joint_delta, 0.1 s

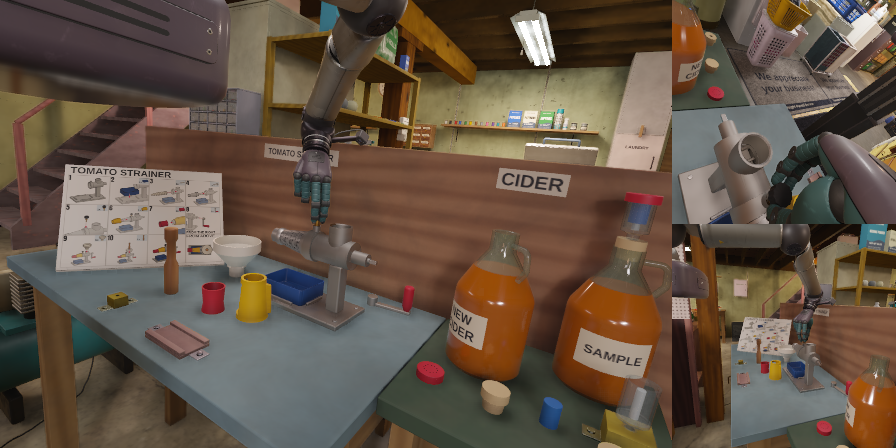R joints 9 89 62 60 111 -102 10, 567 105 966, 1 0 -100, -80 -60 0, 18, tips 15 30 124, 24 62 125, 7 64 126, -10 43 56, -22 42 51. Torso joints 901. Camera -37 -335 1110, 82 53 -21, 56 -82 9

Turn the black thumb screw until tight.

R540527539445608514712485t501517495i499492497m500492497r500500500l500500500
